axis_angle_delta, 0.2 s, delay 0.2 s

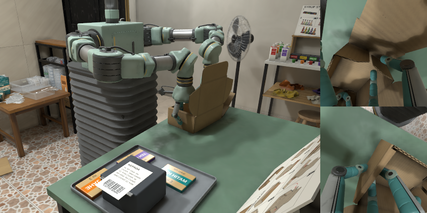R 503 -94 35, 1 4 -100, 13 99 4, 6, tips 0 -23 142, 4 -3 146, -5 -2 145. L 529 91 49, 12 -1 -99, 51 86 6, 95, tips 0 27 146, 98 -56 127, -23 -14 146. Base. Camera 958 -859 454, -56 74 -38, 80 60 1

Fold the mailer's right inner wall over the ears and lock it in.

right position: 0.0 0.0 0.0; gripper: 3.6; thumb: 0.0 2.2 -1.2; index: -3.9 -1.8 -4.1; middle: 3.8 -1.7 -3.9
left position: -1.1 -0.2 5.5; gripper: 9.4; thumb: 0.0 0.0 0.0; index: 0.0 0.0 0.0; middle: 0.0 0.0 0.0
base: 0.0 0.0 0.0
